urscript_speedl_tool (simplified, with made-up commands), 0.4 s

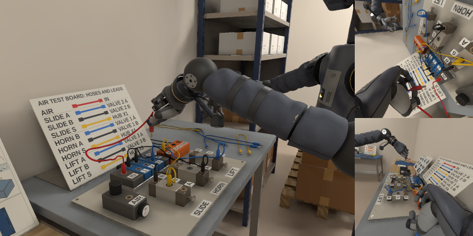R 148 265 1020, 10 84 -53, -82 -24 -52, 14, tips 18 26 106, 17 68 108, 6 44 74, -10 41 66, -22 39 60. L -75 193 665, -81 58 11, -24 -15 -96, 1, tips 18 -34 107, 19 -56 109, 6 -45 63, -10 -43 56, -22 -42 51. Base. Camera 1251, 0 25 97, 100 0 0

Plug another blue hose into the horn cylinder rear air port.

right: speedl(in_tool([-0.056, -0.113, 0.045, 0.30, -0.64, 0.00]), a=5)
right: rq_move(217)
right: set_thumb([0.000, 0.000, 0.000])
right: set_index([0.000, 0.000, 0.000])
right: set_middle([0.000, 0.000, 0.000])
right: set_ring([0.000, 0.000, 0.000])
right: set_little([0.000, 0.000, 0.000])
left: speedl(in_tool([0.029, 0.112, 0.081, -0.40, 0.08, -0.56]), a=5)
left: rq_move(255)
left: set_thumb([0.003, -0.003, 0.000])
left: set_index([0.003, 0.002, -0.002])
left: set_middle([0.000, 0.000, 0.000])
left: set_ring([0.000, 0.000, 0.000])
left: set_little([0.000, 0.000, 0.000])
set_base([0.000, 0.000, 0.000])
